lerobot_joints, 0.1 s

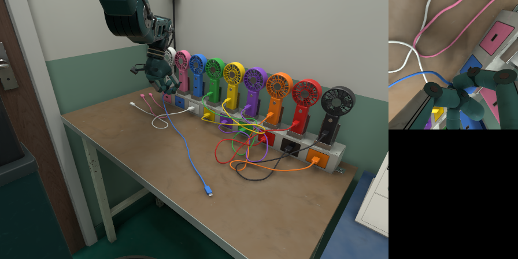R joints -34 28 57 11 -102 35, 464 246 79, 34 -2 -94, 94 0 34, 15, tips 0 29 106, 8 4 133, -8 5 133. Torso joints 830. Base. Camera -111 -419 439, 64 58 -50, 68 -73 1
{"j1.pos": -33.8, "j2.pos": 28.1, "j3.pos": 56.6, "j4.pos": 10.7, "j5.pos": -102.0, "j6.pos": 34.7, "grip.pos": 10, "thumb_x.pos": 0.0, "thumb_y.pos": 29.4, "thumb_z.pos": 106.5, "index_x.pos": 7.6, "index_y.pos": 4.4, "index_z.pos": 133.1, "middle_x.pos": -8.0, "middle_y.pos": 4.6, "middle_z.pos": 133.3, "t1.pos": 830.2, "forward.pos": 0.0, "left.pos": 0.0, "turn_left.pos": 0.0}

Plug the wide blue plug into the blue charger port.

{"j1.pos": -33.9, "j2.pos": 28.0, "j3.pos": 56.8, "j4.pos": 10.7, "j5.pos": -102.1, "j6.pos": 34.8, "grip.pos": 0, "thumb_x.pos": 0.0, "thumb_y.pos": 29.5, "thumb_z.pos": 106.4, "index_x.pos": -5.4, "index_y.pos": -2.6, "index_z.pos": 121.0, "middle_x.pos": 5.0, "middle_y.pos": -2.4, "middle_z.pos": 121.1, "t1.pos": 830.2, "forward.pos": 0.0, "left.pos": 0.0, "turn_left.pos": 0.0}
